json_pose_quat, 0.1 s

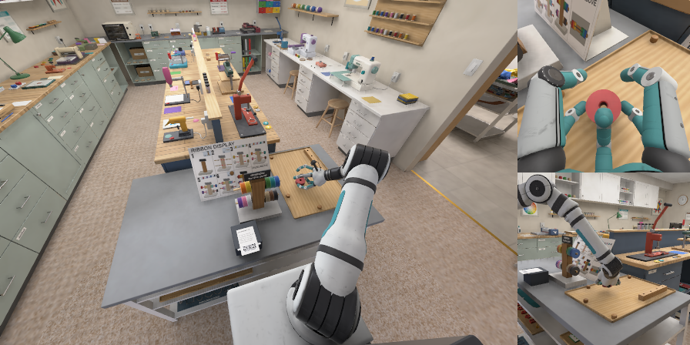R 638 -267 64, 53 64 -56, 16 -72 -67, 57, tips 0 -53 147, 50 -17 147, 21 28 148, 13 -17 94, -34 -11 148. Base. Camera 21 161 844, 67 -20 -71, -28 -96 0
{"arm": {"position": [0.638, -0.267, 0.064], "rotation": [0.372, -0.883, 0.028, -0.287], "gripper": 0.057, "thumb": [0.000, -0.053, 0.147], "index": [0.050, -0.017, 0.147], "middle": [0.021, 0.028, 0.148], "ring": [0.013, -0.017, 0.094], "little": [-0.034, -0.011, 0.148]}, "base": [0.000, 0.000, 0.000]}

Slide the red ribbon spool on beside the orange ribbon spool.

{"arm": {"position": [0.645, -0.254, 0.087], "rotation": [0.356, -0.895, 0.019, -0.270], "gripper": 0.042, "index": [0.051, -0.017, 0.147], "middle": [0.016, 0.023, 0.146], "ring": [0.013, -0.017, 0.093], "little": [-0.027, -0.007, 0.146]}}
